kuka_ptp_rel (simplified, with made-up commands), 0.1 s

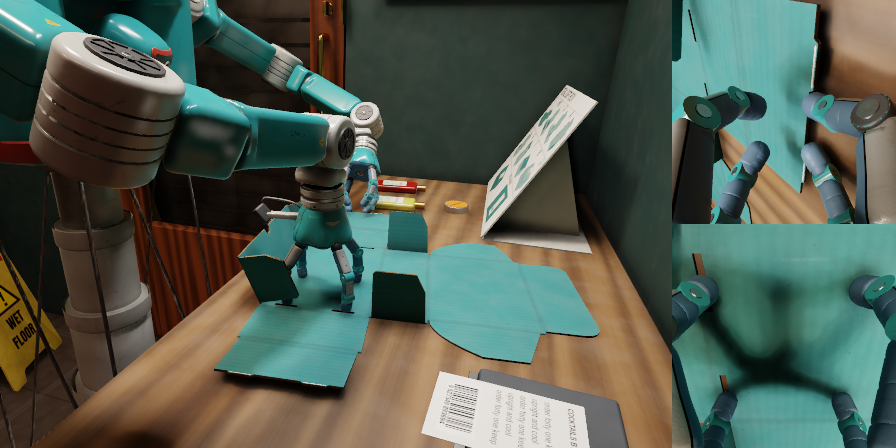R joints 62 24 -76 85 66 -79 27, 425 -68 15, 0 1 -100, 70 72 1, 104, tips 0 -58 123, 57 0 123, 0 60 123, -58 0 123. L joints 31 62 -52 89 114 -54 -37, 418 275 30, 2 -70 -71, -72 48 -50, 34, tips 0 25 124, 24 0 123, 0 -23 123, -26 0 124. Torso joints 480. Base. Camera 563 -654 340, -19 92 -35, 98 20 1

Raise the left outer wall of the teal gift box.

R: PTP_REL {A1 0.00, A2 0.02, A3 0.00, A4 0.07, A5 -0.01, A6 -0.03, A7 0.05}
R: GRIP(100.5)
R: SET_ring({ring_x 1.0, ring_y 0.0, ring_z 0.1})
L: PTP_REL {A1 -0.73, A2 -0.03, A3 1.16, A4 -0.15, A5 1.73, A6 -0.62, A7 -1.40}
L: GRIP(34.9)
